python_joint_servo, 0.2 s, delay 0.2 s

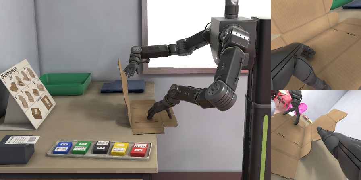R joints 47 52 -49 72 121 -71 -81, 537 -256 923, 5 34 -94, 15 93 34, 24, tips 47 87 62, 22 121 81, 4 127 89, -15 122 82, -34 103 71. L joints 23 51 -64 122 19 -44 72, 392 76 819, -7 -44 -90, -98 20 -2, 81, tips 13 10 103, 18 -89 104, 3 -85 106, -11 -94 101, -24 -88 86. Torso joints 748. Base. Camera 437 1910 1425, 4 -97 -25, -100 -4 -2
right.servo_j([0.828, 0.907, -0.853, 1.256, 2.112, -1.241, -1.409])
right.gripper.move(0.024)
right.move_thumb(0.047, 0.087, 0.062)
right.move_index(0.022, 0.121, 0.081)
right.move_middle(0.004, 0.127, 0.089)
right.move_ring(-0.015, 0.122, 0.082)
right.move_little(-0.034, 0.103, 0.071)
left.servo_j([0.407, 0.895, -1.120, 2.132, 0.333, -0.762, 1.251])
left.gripper.move(0.081)
left.move_thumb(0.013, 0.010, 0.103)
left.move_index(0.018, -0.089, 0.104)
left.move_middle(0.003, -0.085, 0.106)
left.move_ring(-0.011, -0.094, 0.101)
left.move_little(-0.024, -0.088, 0.086)
torso.move(0.748)
base.move(0.000, 0.000, 0.000)

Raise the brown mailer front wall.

right.servo_j([0.716, 1.264, -0.948, 1.751, 1.954, -0.995, -1.104])
right.move_thumb(0.047, 0.088, 0.062)
right.move_middle(0.003, 0.129, 0.085)
right.move_ring(-0.015, 0.121, 0.082)
right.move_little(-0.034, 0.103, 0.072)
left.servo_j([0.532, 0.888, -1.193, 2.140, 0.465, -0.836, 1.080])
left.move_thumb(0.012, 0.010, 0.103)
left.move_index(0.018, -0.090, 0.105)
left.move_middle(0.001, -0.090, 0.105)
left.move_ring(-0.014, -0.074, 0.105)
torso.move(0.746)
